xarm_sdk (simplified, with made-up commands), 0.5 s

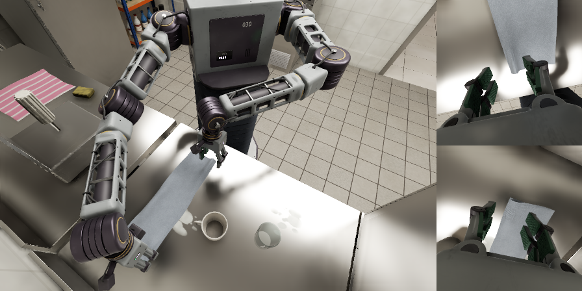R 737 -455 76, 3 0 -100, -68 -73 -1, 62. L 474 -183 76, 0 0 -100, -69 -72 0, 62. Camera 847 -264 705, -55 15 -82, 24 97 2
right.set_servo_cartesian([736.5, -455.0, 76.3, -179.2, -1.2, -43.2])
right.set_gripper_position(471)
left.set_servo_cartesian([474.3, -183.3, 75.9, 179.9, -0.2, -43.7])
left.set_gripper_position(473)

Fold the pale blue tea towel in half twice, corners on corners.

right.set_servo_cartesian([736.7, -455.4, 88.1, -179.8, -0.9, -43.2])
left.set_servo_cartesian([473.7, -183.6, 87.3, 179.9, -0.1, -43.8])
